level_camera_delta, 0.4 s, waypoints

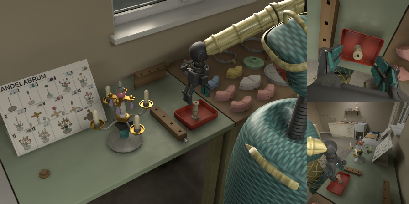R 181 937 1258, 0 100 0, 83 0 56, 89. Camera 1062, -1 61 79, 100 1 0

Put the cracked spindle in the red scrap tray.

R500462500500500500500
